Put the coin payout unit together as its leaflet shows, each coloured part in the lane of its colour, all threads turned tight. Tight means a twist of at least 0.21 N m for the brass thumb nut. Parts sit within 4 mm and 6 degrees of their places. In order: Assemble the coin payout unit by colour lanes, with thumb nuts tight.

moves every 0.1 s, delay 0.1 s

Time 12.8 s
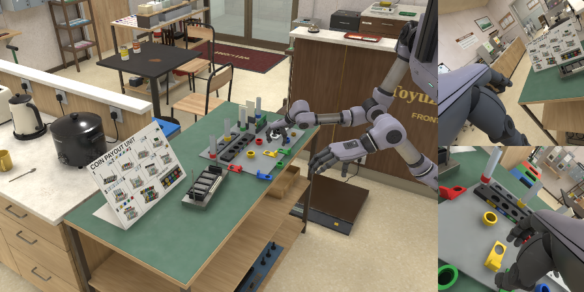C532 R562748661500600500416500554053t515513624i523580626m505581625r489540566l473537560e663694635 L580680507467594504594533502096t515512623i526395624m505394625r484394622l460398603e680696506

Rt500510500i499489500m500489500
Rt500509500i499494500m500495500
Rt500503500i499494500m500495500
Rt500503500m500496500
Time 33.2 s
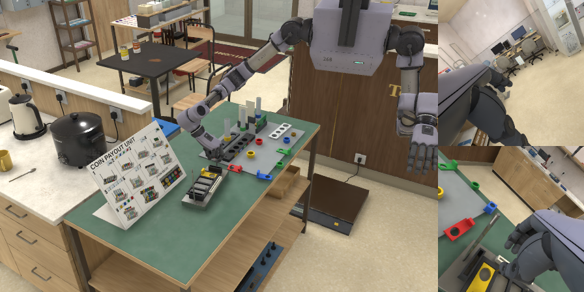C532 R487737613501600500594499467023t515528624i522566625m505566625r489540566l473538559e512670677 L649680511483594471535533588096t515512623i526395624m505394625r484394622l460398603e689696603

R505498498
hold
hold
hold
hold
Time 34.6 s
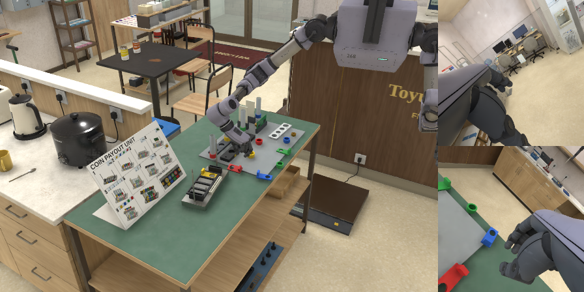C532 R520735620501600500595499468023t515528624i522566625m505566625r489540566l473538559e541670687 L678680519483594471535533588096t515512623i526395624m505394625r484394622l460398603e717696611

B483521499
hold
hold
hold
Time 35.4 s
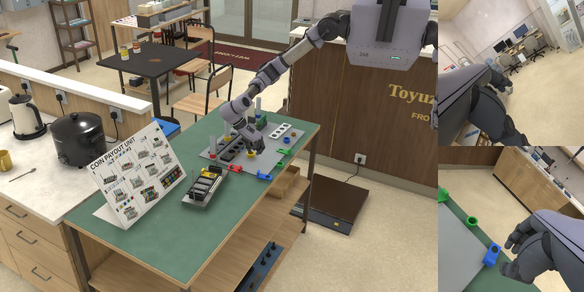C532 R531735623501600499594499467023t515528624i522566625m505566625r489540566l473538559e553670691 L689680522483594471535533587096t515512623i526395624m505394625r484394622l460398603e729696614

R508508496
R514517493500499501500
R515524493
R510526496501499501500
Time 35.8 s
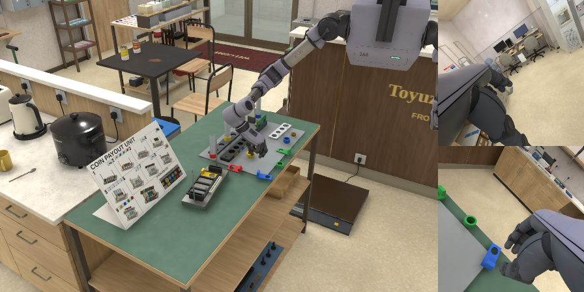C532 R535740621501600499595499468023t515528624i522566625m505566625r489540566l473538559e556674689 L689680522483594471535533587096t515512623i526395624m505394625r484394622l460398603e729696614

R505521498
R502514499
R500506500
hold
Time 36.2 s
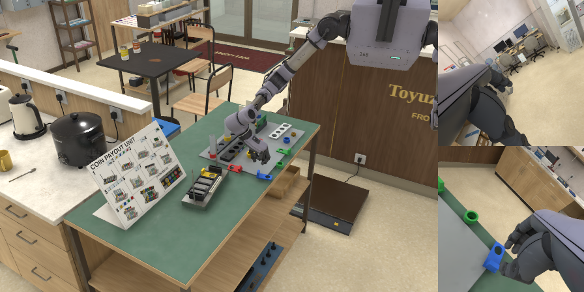C532 R537747620500600500595500469023t515528624i522566625m505566625r489540566l473538559e561679685 L689680522483594471535533587096t515512623i526395624m505394625r484394622l460398603e729696614

R500500500
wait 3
R499500500
R499500499
hold
hold
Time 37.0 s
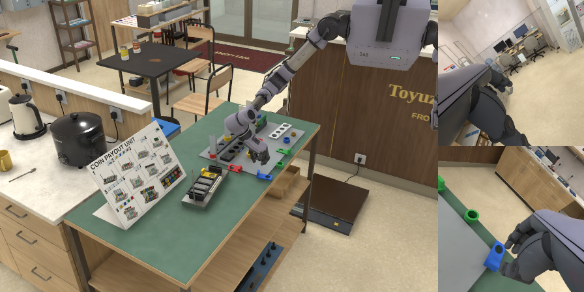C532 R536748620500600500595500469023t515528624i522566625m505566625r489540566l473538559e561679684 L689680522483594471535533587096t515512623i526395624m505394625r484394622l460398603e729696614

hold
R500508501
R500517501
R500524500499501500500
R500525499
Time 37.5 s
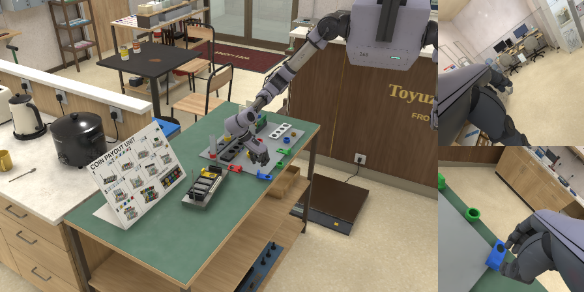C532 R536750621500600500595500469023t515528624i522566625m505566625r489540566l473538559e562680682 L689680522483594471535533587096t515512623i526395624m505394625r484394622l460398603e729696614

R500524500
R500519500
R500513500
R500508500
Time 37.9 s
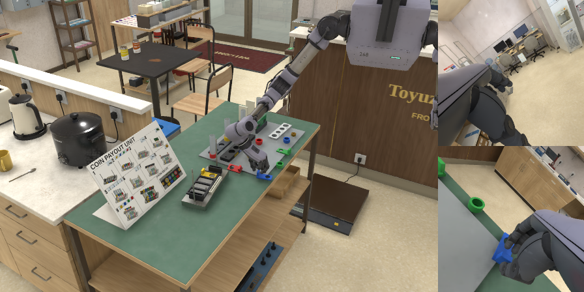C532 R536761620500600499595499468023t515528624i522566625m505566625r489540566l473538559e565683677 L689680522483594471535533587096t515512623i526395624m505394625r484394622l460398603e729696614

hold
hold
hold
hold
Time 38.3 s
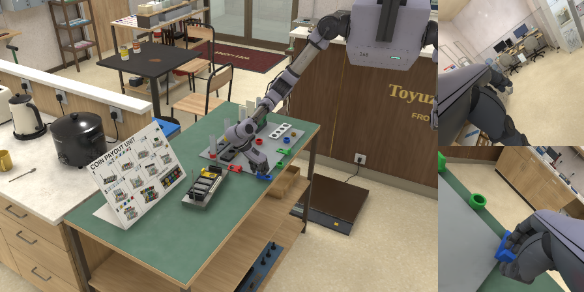C532 R536763620500600499595500468023t515528624i522566625m505566625r489540566l473538559e566683675 L689680522483594471535533587096t515512623i526395624m505394625r484394622l460398603e729696614

Rt500503500i500496500m500497500
Rt500504500i500495500m500495500
Rt500504500i500495500
Rt500504500i499495500m500495500
Rt500503500i499495500m500495500
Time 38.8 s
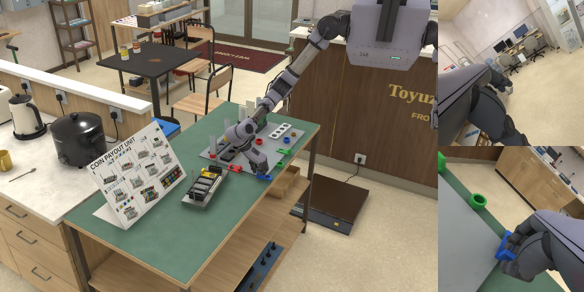C532 R536763620500600500595500468016t515531624i522562625m505562625r489540566l473538559e566683675 L689680522483594471535533587096t515512623i526395624m505394625r484394622l460398603e729696614

Rt500504500i499494500m500495500
Rt500504500i499494500m500495500
Rt499500500i500498500m500499500
Rt501511496i500494497m500495497r500500499l500500499
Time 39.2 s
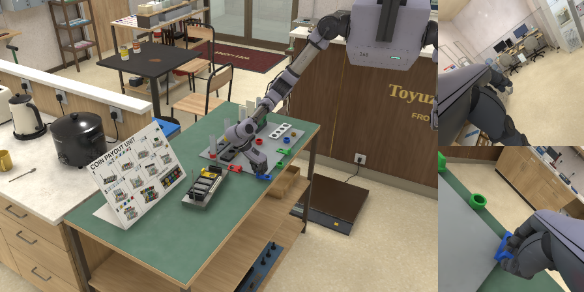C532 R536762620500600499595500468007t515534625i521556626m505557626r489540566l473538559e566683675 L689680522483594471535533587096t515512623i526395624m505394625r484394622l460398603e729696614

Rt503522491i499489494m500491494r500500497l500500497
Rt504529487i499485493m500487493
Rr500500497l500500498
R500493500r500500497l500500498
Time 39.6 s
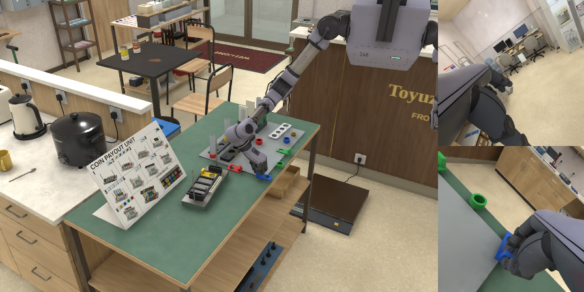C532 R536763621500600500595500468005t515536624i521556625m505556625r489540564l473538557e566683675 L689680522483594471535533587096t515512623i526395624m505394625r484394622l460398603e729696614

R500480500l500500498
R499466500499499501500i499484493r500500497l500500498
R498454501497497503500
R498452502496495504500r500501497l500501498
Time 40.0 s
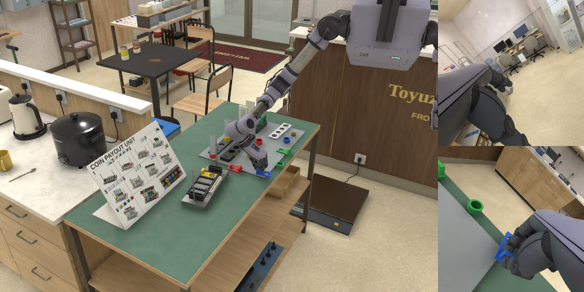C532 R536755620499600499595501468004t515537623i521556625m505556625r489540560l473538554e564682681 L689680522483594471535533587096t515512623i526395624m505394625r484394622l460398603e729696614

R498457503495494504500
R499470501495495503500
R500486501r500501499l500501498
hold
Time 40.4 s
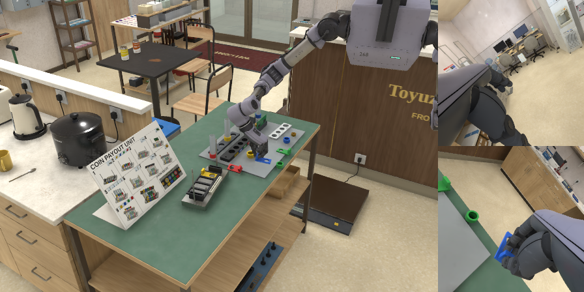C532 R535739621493600493597505474004t515537623i521556625m505556625r488541557l473539553e557673693 L689680522483594471535533587096t515512623i526395624m505394625r484394622l460398603e729696614

hold
Rr500501499l500501500
B503498499
B510493496
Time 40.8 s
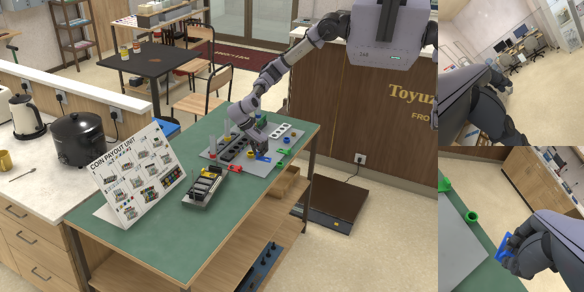C532 R535737621493599492597505475004t515537623i521556625m505556625r488542556l472540551e556672694 L689680522483594471535533587096t515512623i526395624m505394625r484394622l460398603e729696614

B521487493
B532480489
R498499498 B542474485
B550468482
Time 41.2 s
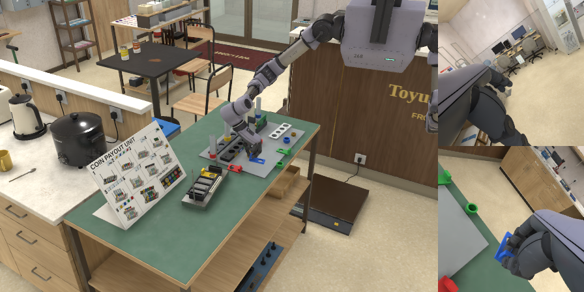C532 R526737618493599492596504473004t515537623i521556625m505556625r488543556l472540551e549672691 L677680516483594471537533587096t515512623i526395624m505394625r484394622l460398603e721696608

B554465481
B557463480
B557463479
B555465480
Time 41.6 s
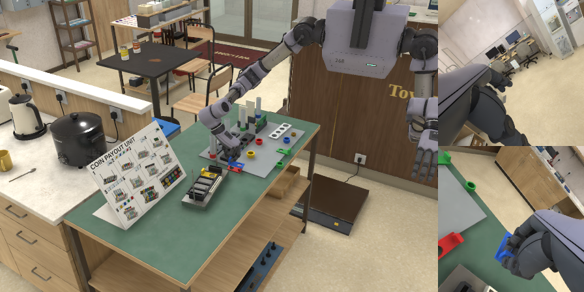C532 R504737612493599492595505468004t515537623i521556625m505556625r488543556l472540551e530672683 L650680503481594472541533585096t515512623i526395624m505394625r484394622l460398603e697696591

B550468482
B543472485
B534478488
B524485491
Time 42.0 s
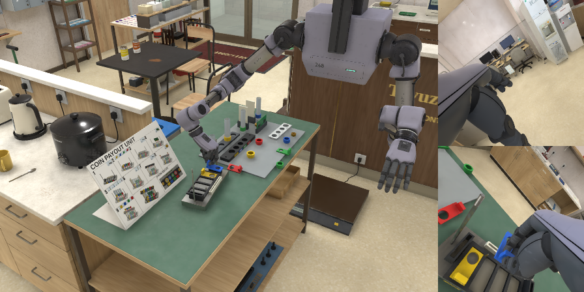C532 R478737606492599493593505463004t515537623i521556625m505556625r488543556l472540551e510672677 L618680489480594473546533582096t515512623i526395624m505394625r484394622l460398603e672696576

B514492495
hold
hold
hold
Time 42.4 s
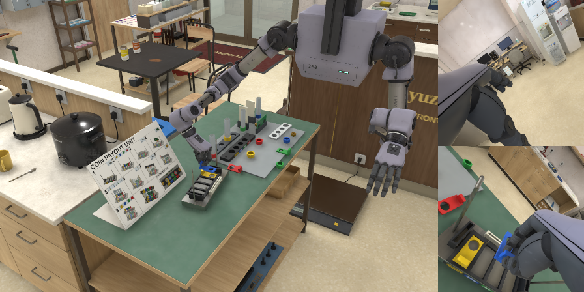C532 R473737605492599493592505462004t515537623i521556625m505556625r488543556l472540551e504672675 L611680486479594473547533582096t515512623i526395624m505394625r484394622l460398603e664696571

hold
hold
hold
hold
R492509506497499500500
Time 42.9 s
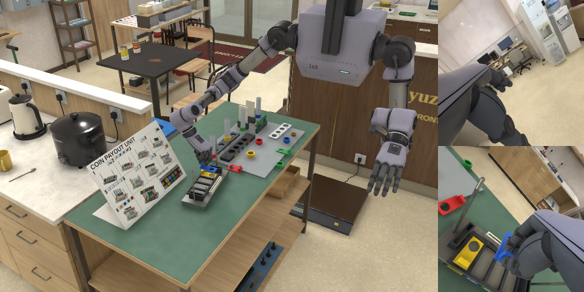C532 R473737606492599493592505462004t515537623i521556625m505556625r488543556l472540551e504672675 L612680486479594473547533582096t515512623i526395624m505394625r484394622l460398603e664696572

R485519511495498499500
R486527511495498499500
R492529505497498500500
R497525502
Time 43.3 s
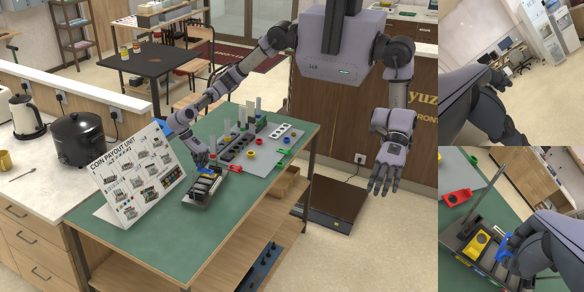C532 R469744609493599488593502464004t515537623i521556625m505556625r488543556l472540551e504673673 L612680486479594473547533582096t515512623i526395624m505394625r484394622l460398603e664696572

R500516500
R500507500500500500500
hold
hold
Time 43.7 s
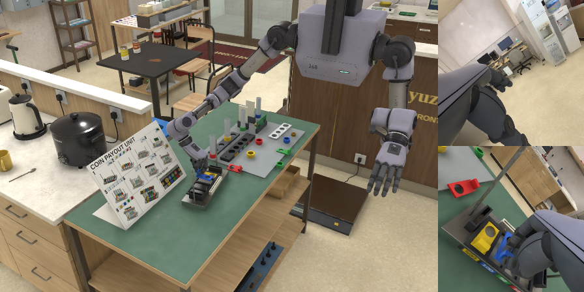C532 R468751609493599486594501465004t515537623i521556625m505556625r488543556l472540551e506677668 L612680486479594473547533582096t515512623i526395624m505394625r484394622l460398603e664696572

hold
hold
hold
R500500501
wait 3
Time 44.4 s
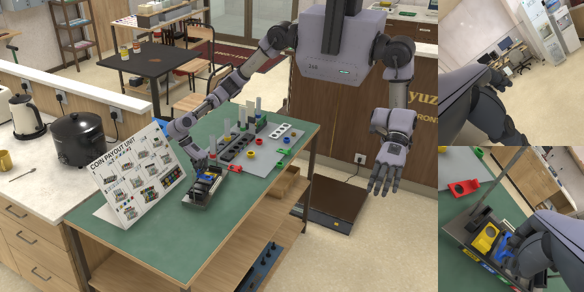C532 R468751609494599486594501465004t515537623i521556625m505556625r488543556l472540551e506677669 L612680486479594473547533582096t515512623i526395624m505394625r484394622l460398603e664696572

hold
R500502500
R500504500500500501500
R500505500
R500504500
R500503500
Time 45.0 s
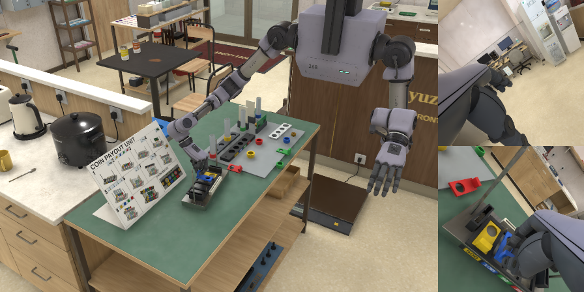C532 R468753609493599486594502465004t515537623i521556625m505556625r488543556l472540551e507677668 L612680486479594473547533582096t515512623i526395624m505394625r484394622l460398603e664696572

R500503499
R500503500
R500503500
R501502501
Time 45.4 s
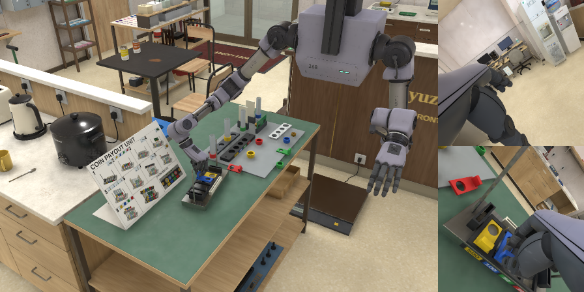C532 R468754609493599486594502465004t515537623i521556625m505556625r488543556l472540551e507678667 L612680486479594473547533582096t515512623i526395624m505394625r484394622l460398603e664696572

R502502501
R502502501
R501502500
R500502499500500499500
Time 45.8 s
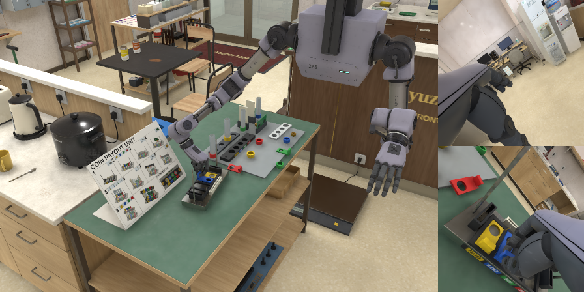C532 R469755609493599486593502465004t515537623i521556625m505556625r488543556l472540551e507678667 L612680486479594473547533582096t515512623i526395624m505394625r484394622l460398603e664696572

R499502499501500498500
R499502499502500497500
R499502499503500497500
R499502499503500497500t504525489i499483493
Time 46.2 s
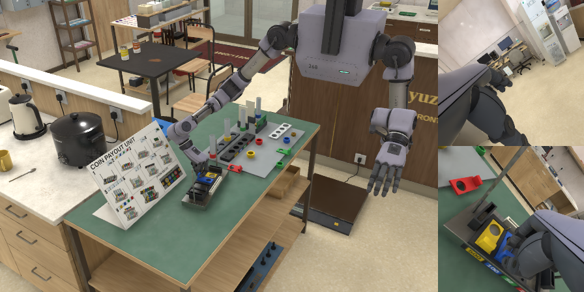C532 R469756609495599487594500465004t515537623i521556625m505556625r488543556l472540551e507679665 L612680486479594473547533582096t515512623i526395624m505394625r484394622l460398603e664696572

R499502499503500497500
R498502499503500497500
R498501499503500497500
R498501499503500498500
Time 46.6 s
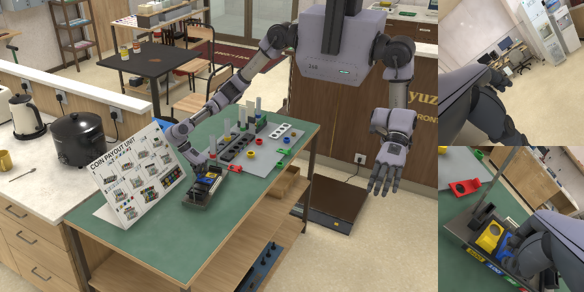C532 R469757609500600491593497465004t515537624i521556625m505556625r488543556l472540551e506679659 L612680486479594473547533582096t515512623i526395624m505394625r484394622l460398603e664696572

R499502499503500498500
R500502499
R500502500
hold
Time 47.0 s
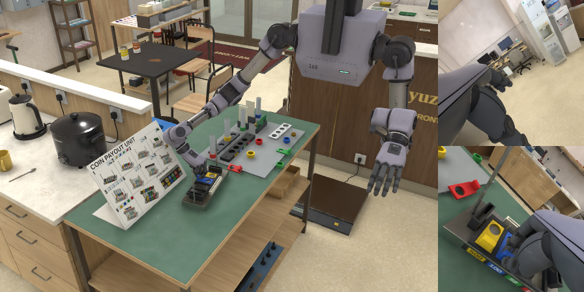C532 R468757609503600495593496464004t515537624i521556625m505556625r488543556l472540551e506680655 L612680486479594473547533582096t515512623i526395624m505394625r484394622l460398603e664696572

R500500500
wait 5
Rt503524490i499484493m500488494
Rt501512496i499492497m500494497
R500500501t500499500i500500501m500499500
Ri500501500m500501500
hold
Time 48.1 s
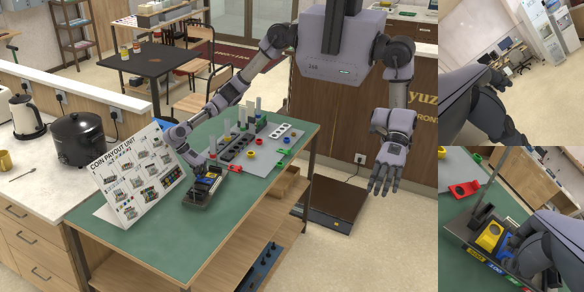C532 R468757609502600495593496464007t515535624i521557626m505556625r488543556l472540551e506680655 L612680486479594473547533582096t515512623i526395624m505394625r484394622l460398603e664696572

Rt500500499i500501499m500501499
Rt500499500i500501500m500501500
Rt500495500i501506500m500506500r500500501l500500501
Rt500492500i501508499m500508500r500499505l500499504
Rt500494500r500497506l500499504
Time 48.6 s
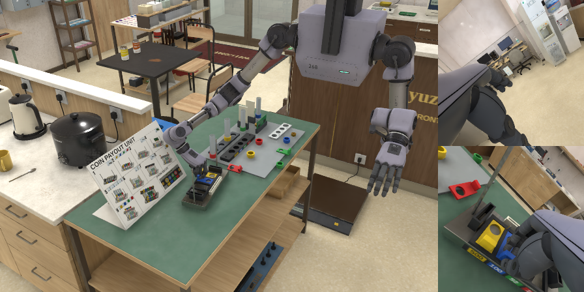C532 R468757609502600495593496464012t515533624i522560626m505559625r488543556l472540551e506680655 L612680486479594473547533582096t515512623i526395624m505394625r484394622l460398603e664696572

Rt500498501i500503500r500498507l500499504
Rr500499505l500499504
Rr500500504l500499503
Rl500499503
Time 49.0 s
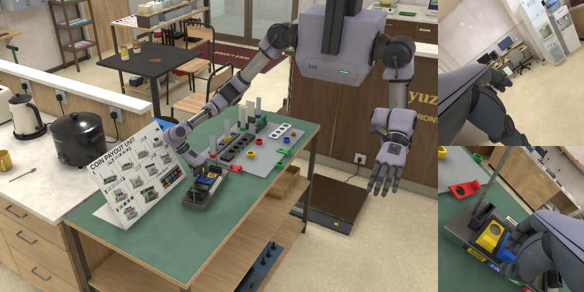C532 R468757609502600495593496464024t515527624i522566625m505566625r489540563l473539556e506680655 L612680486479594473547533582096t515512623i526395624m505394625r484394622l460398603e664696572

hold
hold
hold
R500493500
R500483500
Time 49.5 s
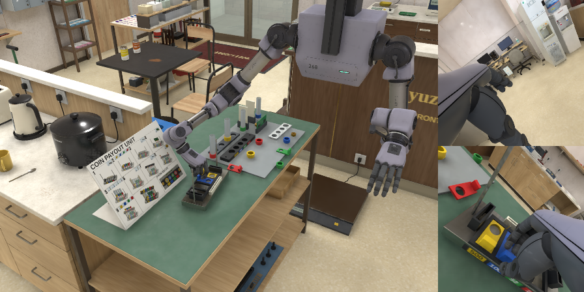C532 R468757609502600495593496464023t515528625i522566625m505566625r489540566l473538560e506680655 L612680486479594473547533582096t515512623i526395624m505394625r484394622l460398603e664696572

R504472500500501500500
R511466499
R523468498501501500500
R535475496501502499500
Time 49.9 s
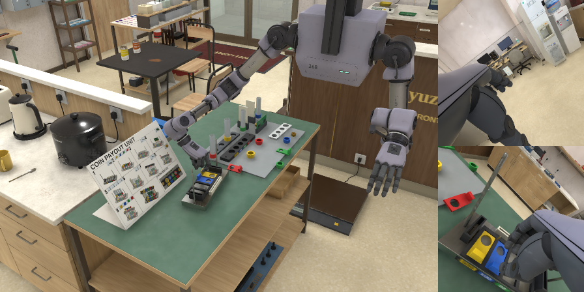C532 R470747609502600495593497464023t515528625i522566625m505566625r489540566l473538560e505677664 L612680486479594473547533582096t515512623i526395624m505394625r484394622l460398603e664696572

R544481496501503499500
R545485496501503500500
R540487496502502500500
R534489497501502500500
